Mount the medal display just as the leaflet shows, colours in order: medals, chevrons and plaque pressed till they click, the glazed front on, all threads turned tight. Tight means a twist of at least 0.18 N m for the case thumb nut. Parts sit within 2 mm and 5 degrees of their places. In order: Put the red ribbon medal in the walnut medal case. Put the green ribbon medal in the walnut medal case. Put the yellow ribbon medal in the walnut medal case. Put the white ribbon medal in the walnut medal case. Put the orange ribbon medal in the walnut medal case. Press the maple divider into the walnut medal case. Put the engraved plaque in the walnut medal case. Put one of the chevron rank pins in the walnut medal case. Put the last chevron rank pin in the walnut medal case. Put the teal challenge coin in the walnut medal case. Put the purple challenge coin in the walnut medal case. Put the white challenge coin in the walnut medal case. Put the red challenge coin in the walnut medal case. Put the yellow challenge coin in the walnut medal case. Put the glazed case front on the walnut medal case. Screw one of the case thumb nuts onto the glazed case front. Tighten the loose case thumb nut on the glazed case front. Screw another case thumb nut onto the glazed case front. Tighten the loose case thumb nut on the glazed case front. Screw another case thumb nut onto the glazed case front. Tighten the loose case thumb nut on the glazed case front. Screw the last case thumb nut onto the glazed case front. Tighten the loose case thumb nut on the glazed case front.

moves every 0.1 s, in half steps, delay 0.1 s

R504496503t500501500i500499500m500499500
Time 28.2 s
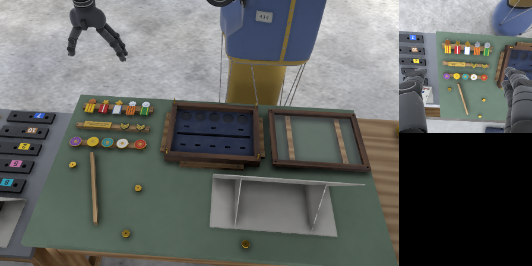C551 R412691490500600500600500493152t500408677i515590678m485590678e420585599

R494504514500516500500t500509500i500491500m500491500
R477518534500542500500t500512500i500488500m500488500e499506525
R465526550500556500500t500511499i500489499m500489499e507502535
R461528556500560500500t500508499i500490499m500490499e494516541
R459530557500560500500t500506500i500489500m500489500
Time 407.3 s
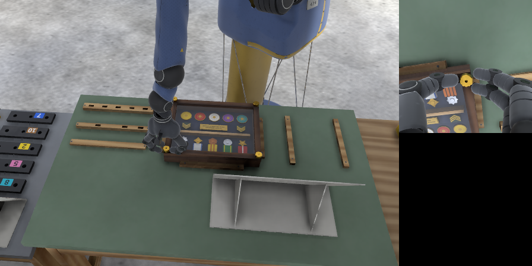C551 R471759436500600501402500519024t500476659i515523660m485522660e489585506

R500498504498404501500e532496466
R500498504498438501500
R502496504499478498500
R499496503
hold
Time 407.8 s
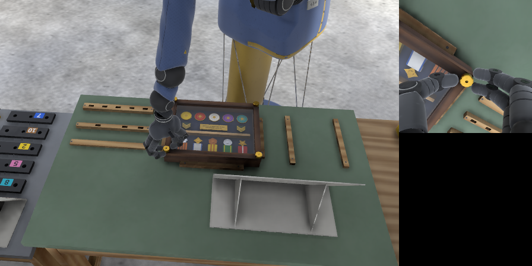C551 R472759436500600500412500453024t500476659i515523660m485522660e497582501

hold
hold
R501496502500502500500t500505500i500495500m500495500
R499496503500504500500
R499496503500506500500t500505500i500495500m500495500
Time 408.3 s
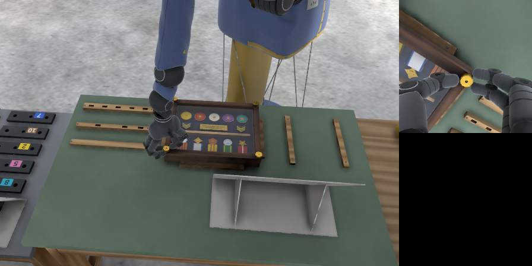C551 R472759436500600500411500454020t500478659i515520660m485520660e497582501

R499498503500514500500t500499499i500499499m500499499
R501498502500546500500t500501498i500499498m500498498
R501498502499582503500t500504497i500497498m500496498
R500496500499598503500m500496498
R500496500500602500500t500505498i500496499m500496499
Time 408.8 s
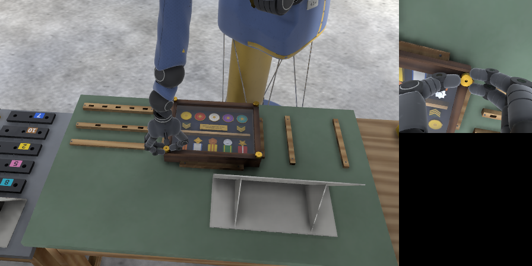C551 R471759436500600500400500498014t500480657i515516659m485517659e492584504

R500496500500602500500m500495498
R500496500500602500500t500505498e451534523
R500496500500602500500m500495498
R498496501501600502500t500505498i500496499
R498496501501600502500
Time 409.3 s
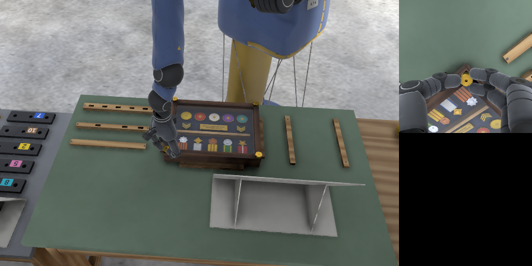C551 R471759436501600500443500582013t500481658i515516659m485517660e480590513

R500496500501602502500
R499498503500600500500e458540519
R499498503498598501500
R499496503501596502500
R501496502501596502500
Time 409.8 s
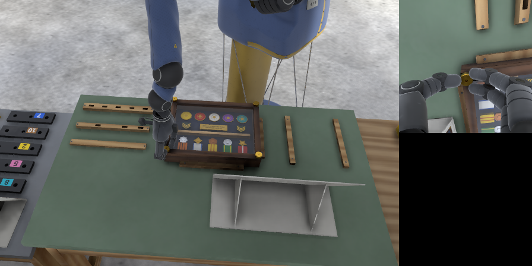C551 R471759436500600500535500594013t500481658i515515660m485517660e470598520

R501496502500596500500
R501496502500596500500
R501496502500596500500e467544510
R501496502498596501500
R502496504501598502500
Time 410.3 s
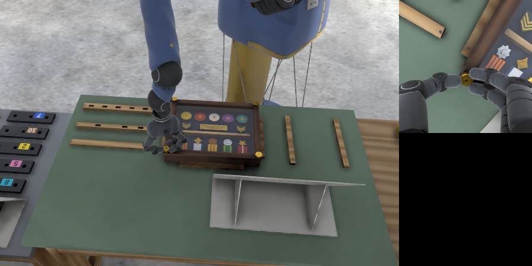C551 R471759436500600500596500529013t500481658i515516660m485517660e462606526

R503496501501598502500
R503496501500596500500i500496497m500494497
R503496501500596500500
R503496501500596500500t500504499
R504496500500596500500e478542505
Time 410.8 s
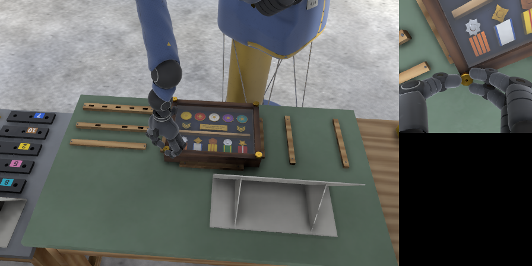C551 R471759437500600500580500440013t500481658i515516660m485517660e456615530

R503496501500596500500
R502496499501596502500
R502496499501598502500
R504496498500598500500
R502496499500596500500e482542500
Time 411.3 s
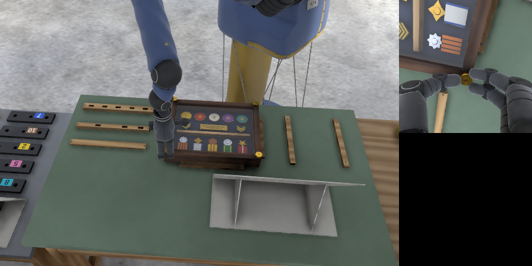C551 R471759437500600500499500400013t500481658i515516660m485517660e450624533

R502496499498596501500
R502496499498590501500i500496498m500496498
R502498499500556500500
hold
Rt500504498i500497499
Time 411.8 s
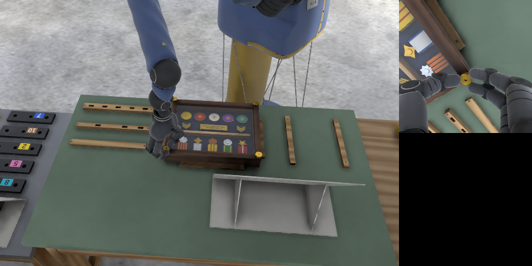C551 R471759436500600500434500425013t500480659i515515659m485516660e447632535

hold
Rt500503499i500498499m500497499
R502498499500496500500t500501500i500499500m500499500
R504498498500486500500t500499500i500501500m500501500
R504498500500454500500t500498500i500503500m500503500
R503498501500420500500t500497500i500504500m500504500
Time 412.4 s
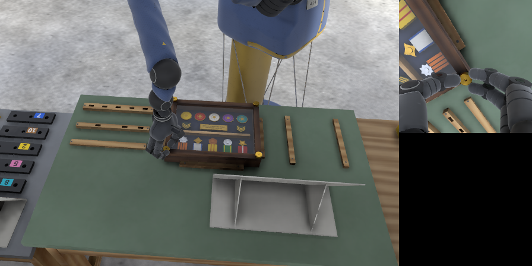C551 R471759436500600500441500420014t500479659i515515659m485516660e447631535

R503498501500404500500t500496500i500505500m500505500e512478485
R501498502500402500500t500496500
R501498502500402500500
R502496504500402500500t500500499i500502500m500502500
R502496504500404500500t500501500m500501500
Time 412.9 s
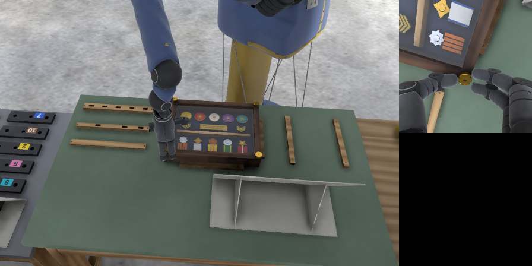C551 R471759436500600500527500404025t500474659i515521660m485522660e451623532

R501496502500404500500e516478483
R500498500500404500500t500501500
R500498500500404500500
R500498500499404498500
R501496502499402498500
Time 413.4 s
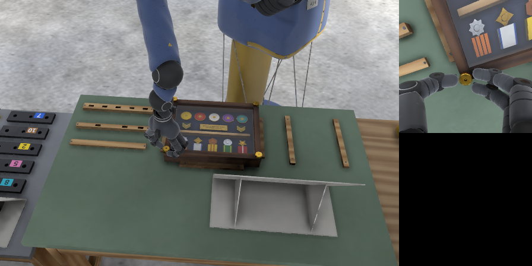C551 R471759436500600500593500464024t500476659i515522660m485522660e456614529

R501496502500402500500
R502498499500404500500e519480477
R502498499500404500500
R500498500500404500500
R503498501499404498500
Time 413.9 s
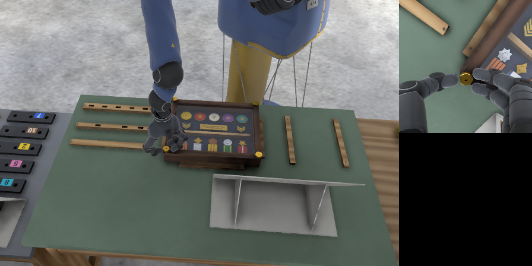C551 R471759436500600501584500554024t500476659i515522660m485522660e463606525

R503496501499404498500
R503496501500404500500
R502496499500404500500
R502498499499402498500
R501498502499402498500e523486475
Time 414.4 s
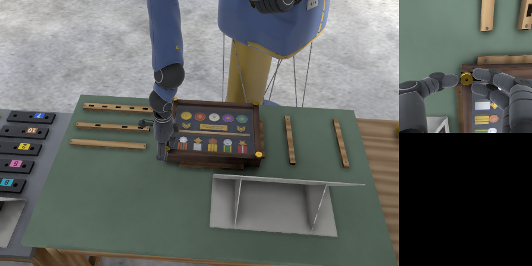C551 R471759435500600501507499600024t500476659i515522660m485522660e472597518

R502498504499404498500
R504498503499402498500
R504498503499400498500
R503496501499398498500
R501496502499398498500
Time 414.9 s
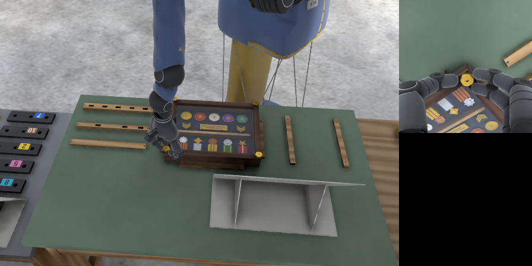C551 R471759436500600501422500563024t500476659i515522660m485522660e481590512

R502496504498400501500
R502498504497400499500
R502498504499398498500e532494466
R502498504500402500500
R502496504500438500500
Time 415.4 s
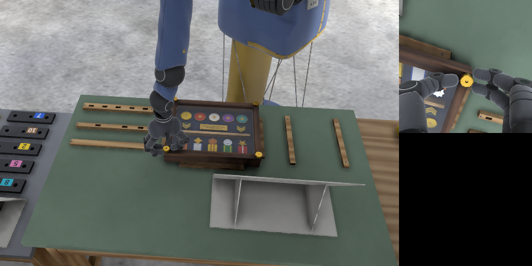C551 R472759436500600500404500471024t500476659i515522660m485522660e493583503

hold
R499496503499498498500
hold
R499498503500500500500t500504500i500497501m500496500
R499498503500502500500t500505500i500496501m500495500
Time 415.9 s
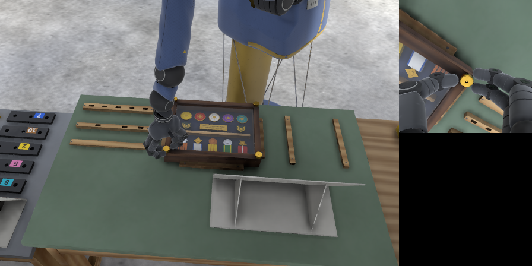C551 R472759436500600500411500454024t500476659i515522660m485522660e496582501

R499496503500504500500t500505500i500495500m500495500
R499496503500506500500t500504500i500496500m500500499
R499498503500512500500t500500499i500499499m500498498
R499498503500544500500t500502498i500499499m500496498
R500496500501580502500t500501498
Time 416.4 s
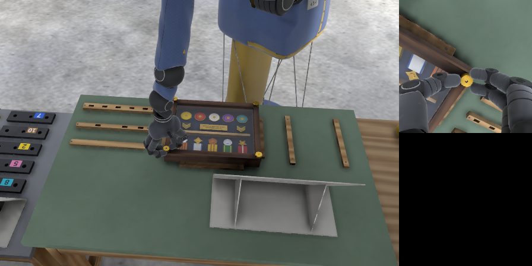C551 R472759436500600500407500463016t500480659i515517660m485519660e496582502

R500496500499598503500m500498499e451528523
R500498500498602501500t500502499i500499499m500498499
R500498500500602500500
R500498500500600500500t500503498i500498499m500497499
R500498500501600502500t500504498
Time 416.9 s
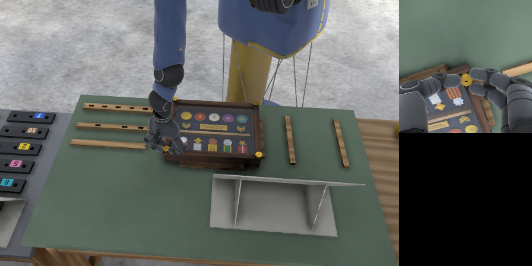C551 R471759436500600500415500553014t500480658i515516659m485518659e484587510

R498496501501602502500
R501496502500600500500t500505499i500497499m500495499
R499496503500598500500i500496499e458540519
R499498503501598502500m500494498
R501498502501598502500t500505498i500495498
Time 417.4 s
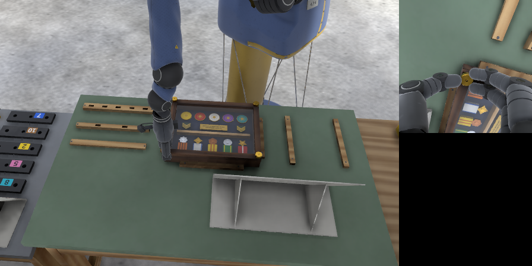C551 R471759436500600500495500600013t500481658i515516659m485518660e474595517

R501498502500596500500
R501498502500596500500
R501498502501596502500
R503498501501596502500
R503498501500598500500e468542512
